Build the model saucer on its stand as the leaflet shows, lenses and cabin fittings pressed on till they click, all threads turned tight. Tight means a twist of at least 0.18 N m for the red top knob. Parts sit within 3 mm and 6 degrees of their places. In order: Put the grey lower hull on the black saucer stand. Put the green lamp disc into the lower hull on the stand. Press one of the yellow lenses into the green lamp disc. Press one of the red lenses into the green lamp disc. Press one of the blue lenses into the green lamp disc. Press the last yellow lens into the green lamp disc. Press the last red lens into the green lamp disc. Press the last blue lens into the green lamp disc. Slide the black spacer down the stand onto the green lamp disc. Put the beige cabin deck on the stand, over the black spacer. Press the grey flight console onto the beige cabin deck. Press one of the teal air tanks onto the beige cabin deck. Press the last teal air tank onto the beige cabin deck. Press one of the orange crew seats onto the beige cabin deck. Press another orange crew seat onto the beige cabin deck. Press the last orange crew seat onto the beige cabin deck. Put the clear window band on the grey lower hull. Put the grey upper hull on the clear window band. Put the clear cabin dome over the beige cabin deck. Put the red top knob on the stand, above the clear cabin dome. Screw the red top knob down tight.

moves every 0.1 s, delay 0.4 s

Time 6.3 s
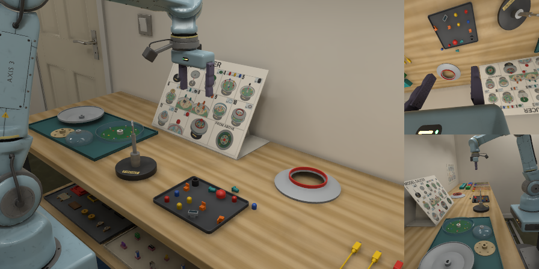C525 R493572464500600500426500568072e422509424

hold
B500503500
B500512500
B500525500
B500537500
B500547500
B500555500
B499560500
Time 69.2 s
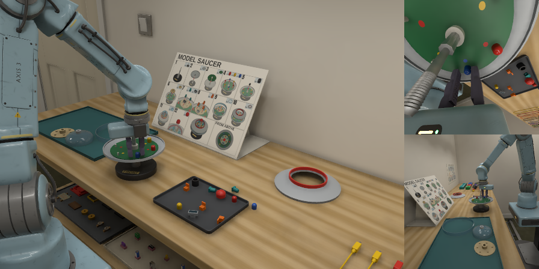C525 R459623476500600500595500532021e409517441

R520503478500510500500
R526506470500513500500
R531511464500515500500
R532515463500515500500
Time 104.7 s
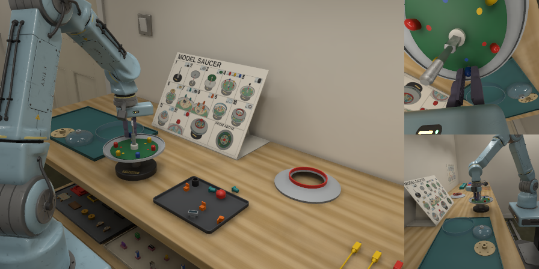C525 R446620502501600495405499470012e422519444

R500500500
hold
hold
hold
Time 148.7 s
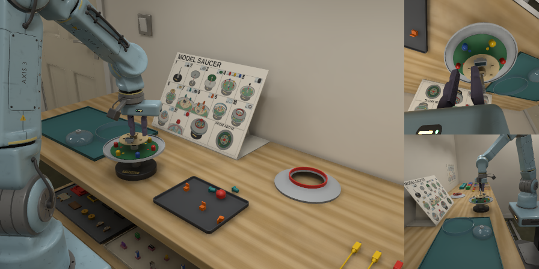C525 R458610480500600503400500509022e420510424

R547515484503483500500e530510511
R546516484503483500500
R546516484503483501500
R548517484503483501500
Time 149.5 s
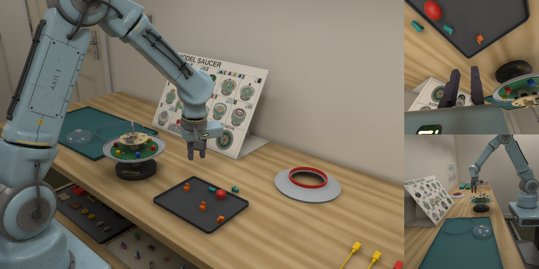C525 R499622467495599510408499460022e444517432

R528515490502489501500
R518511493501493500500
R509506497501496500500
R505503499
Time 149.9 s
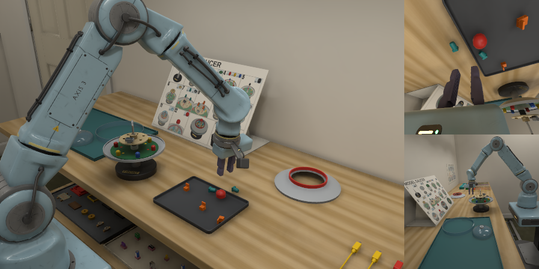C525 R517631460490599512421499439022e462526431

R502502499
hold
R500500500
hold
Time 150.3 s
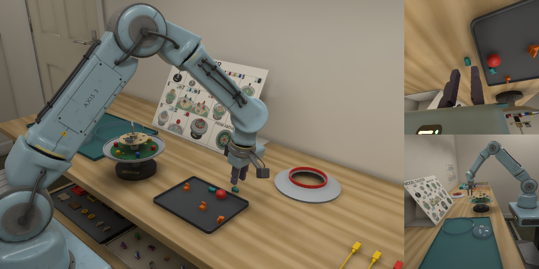C525 R525635458488598513427500432022e472531430

hold
R500506501e501503505
R499512501
R498516502
R498516502500500500500
R499512502
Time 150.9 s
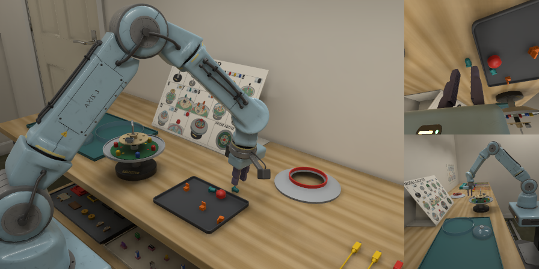C525 R525635458488598513427500432022e472532430

R501507502
R501502501
R500501501
R500500500500500500478
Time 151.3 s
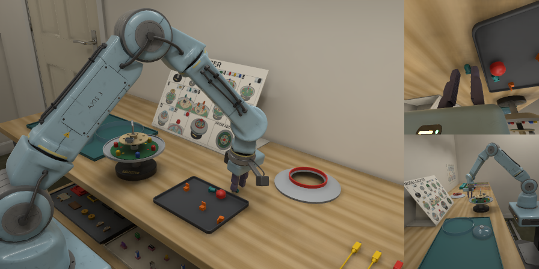C525 R524641458488598513427500432022e474534432

R500500500
hold
hold
hold
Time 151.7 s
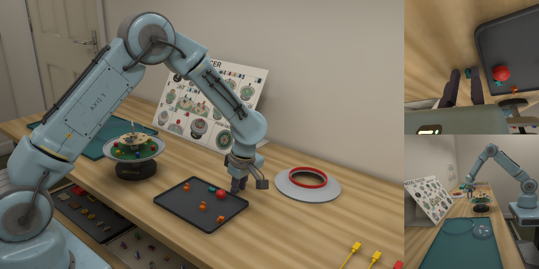C525 R524643459488598513427500432022e475535433

hold
hold
hold
R500493500
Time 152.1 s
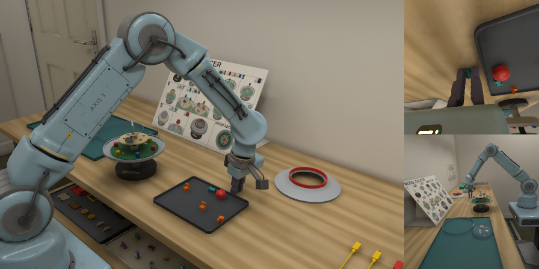C525 R524643459488598512427500432011e475535433

R500487500
R500486502499499499500
R499487505498498498500
R498486514494497495500
R495484523491495491500
R486482532487493486500e465491526
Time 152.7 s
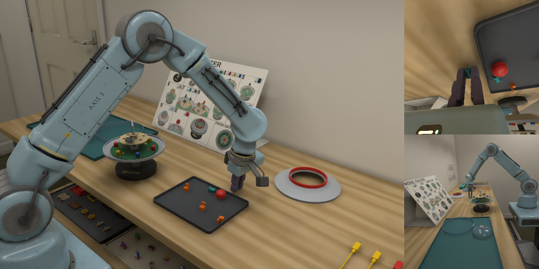C525 R524641459488598513427500432011e474534432

R476479534484491483500e458488523
R466478534483490481500e455486519
R461480532484490479500e455487516
R457481529485490478500e457489513
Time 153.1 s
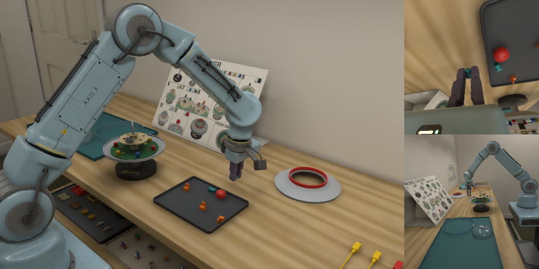C525 R523634465495600504430500428011e467532437

R454482528485490478500e460493511
R453483525486491478500e462496512
R453483524487490478500e458499516
R452485522488490478500e454503518
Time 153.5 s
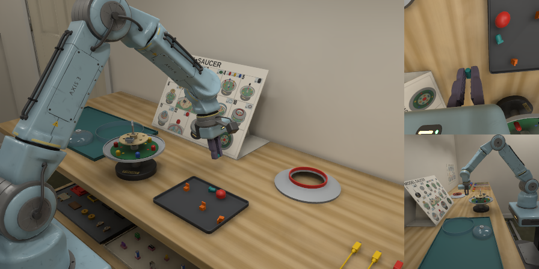C525 R510625478523596483441500419011e449526445

R449486520488491477500
R446487517489491476500
R443488513489490475500
R446492507490490476500
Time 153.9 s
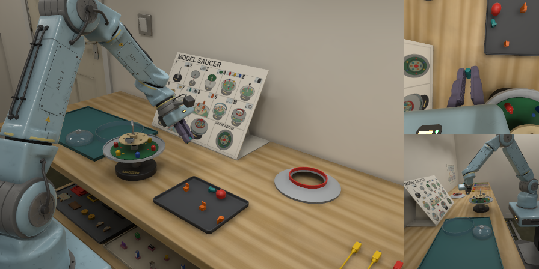C525 R493618488551581472451500413011e432524450

R452497499492491477500
R462501493494493481500
R473503491496495486500
R483503492498497491500
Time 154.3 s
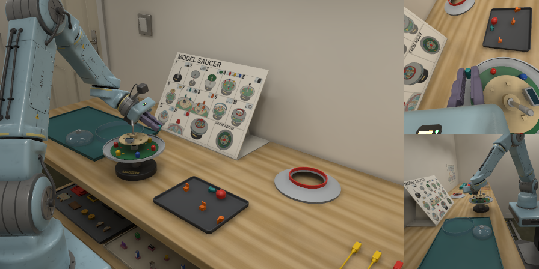C525 R467612497582549471467500406011e410527457

R491502494498499495500
R497501497499500498500
R499501499
hold
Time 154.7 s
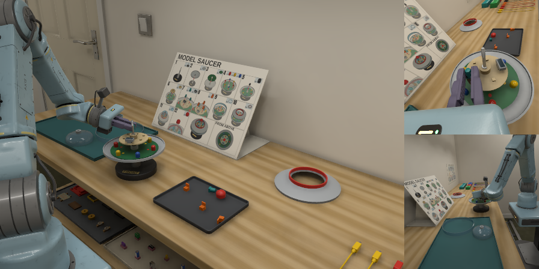C525 R451611495595522478478500402011e393532461

hold
hold
hold
hold
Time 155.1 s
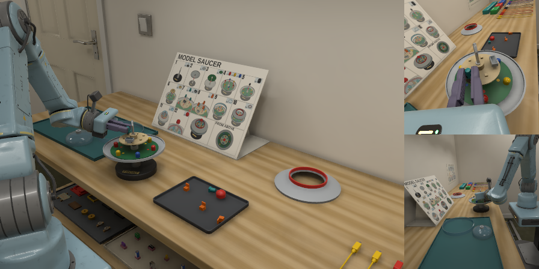C525 R448612493596517479479500402011e391533461

hold
R500501499500498499500
R500502499500497499500
R500503500500497500500
R500504500
R501504500
R500503500
R500502500
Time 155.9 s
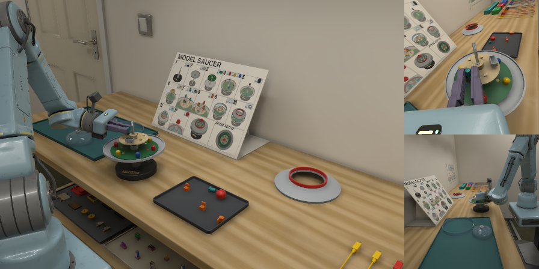C525 R448612493597517481481500402011e390534461

hold
hold
R500502500496500497500
R500503500493500495500
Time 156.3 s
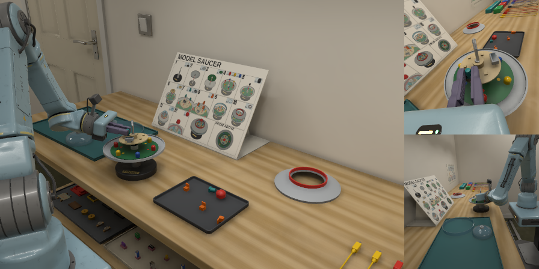C525 R448613493597517483482500402011e390534462

R500505500494501495500
R500507500
R500507500498500500500
R500508500
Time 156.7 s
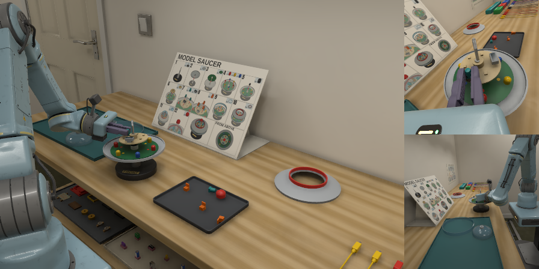C525 R448614493597515483483498402011e389535463

hold
hold
hold
R500503500502499505500
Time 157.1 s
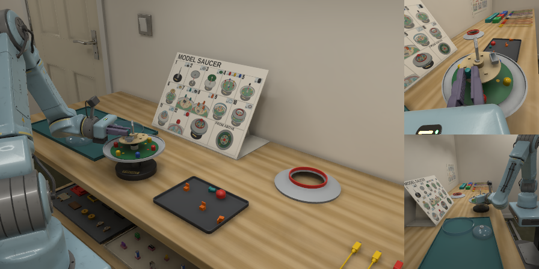C525 R448614493598508481482494402011e387539465

R500500499505499507500
R500499499505499507500
R501498499504500505510
R500499499503501503509
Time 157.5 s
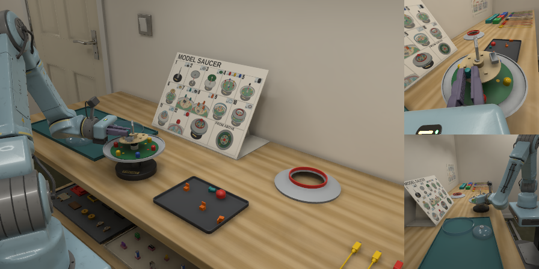C525 R448614493598507482482494402011e387539466

hold
hold
hold
hold
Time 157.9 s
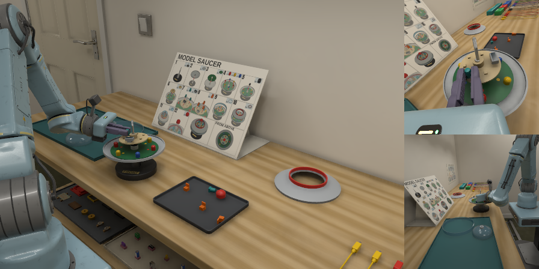C525 R448614493598515484484498401011e390535462

R500493500
R500486499
R501481498500500502500
R503478498500500504503
R507472495502501510500
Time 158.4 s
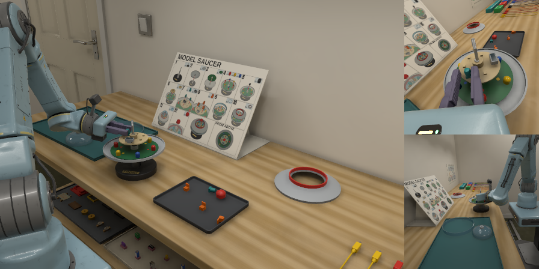C525 R448614493597517483483500401020e390534462

R513470491504502516500
R524475485504503520500
R534486480504503522500
R542500475505503524500
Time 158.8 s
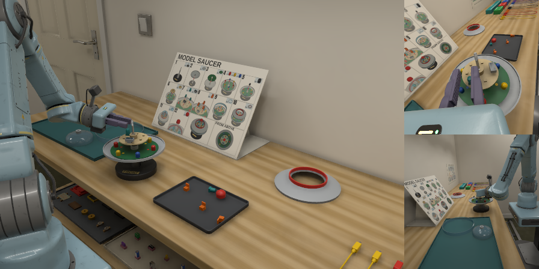C525 R449606493597520483483499401020e392528455

R546512472506504525500
R547522471507504526500
R545527473507503526500
R540528475507503524500
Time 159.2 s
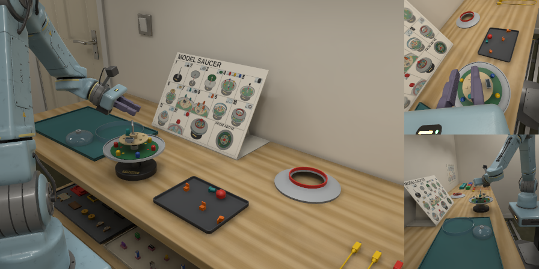C525 R458596487587547481479499402023e406515438

R535527479507503522500
R531526481507503520500
R529525483507503518500
R526524485506502517500
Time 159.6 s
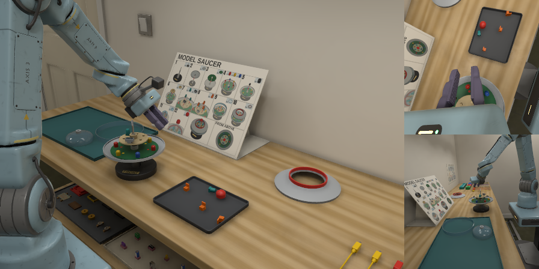C525 R478604475561577483474499403023e419511428

R525525485506502516500
R525527485506502517500
R523527486506502517500
R519523488505502514500
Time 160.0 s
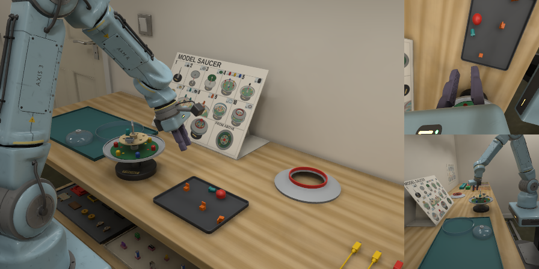C525 R491614467538592488470500405023e432513428

R512517492504501510500e526511498
R507510496503501506500
R504505498
R501502498500500501500
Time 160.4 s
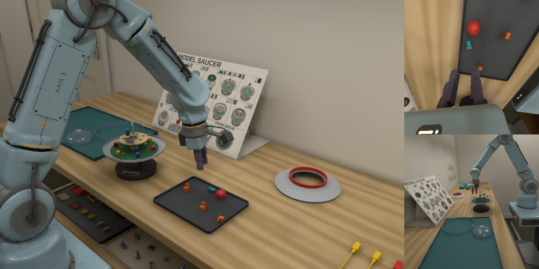C525 R503627460510599496467500406023e451518428

hold
hold
hold
hold
